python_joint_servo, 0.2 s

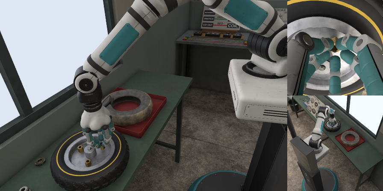R joints -27 49 83 0 48 -89, 609 287 106, -1 0 -100, -44 90 0, 17, tips 0 -17 145, 15 -6 146, 10 13 146, -10 14 146, -16 -5 146. Torso joints 755. Base. Camera 289 758 611, 26 -82 -51, -96 -26 -6
arm.servo_j([-0.478, 0.861, 1.450, 0.006, 0.834, -1.554])
arm.gripper.move(0.017)
arm.move_thumb(0.000, -0.017, 0.145)
arm.move_index(0.015, -0.006, 0.146)
arm.move_middle(0.010, 0.013, 0.146)
arm.move_ring(-0.010, 0.014, 0.146)
arm.move_little(-0.016, -0.005, 0.146)
torso.move(0.755)
base.move(0.000, 0.000, 0.000)

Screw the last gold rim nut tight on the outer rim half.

arm.servo_j([-0.477, 0.856, 1.452, 0.006, 0.839, -1.554])
arm.gripper.move(0.019)
arm.move_thumb(0.000, -0.018, 0.146)
arm.move_index(0.017, -0.005, 0.146)
arm.move_middle(0.010, 0.014, 0.146)
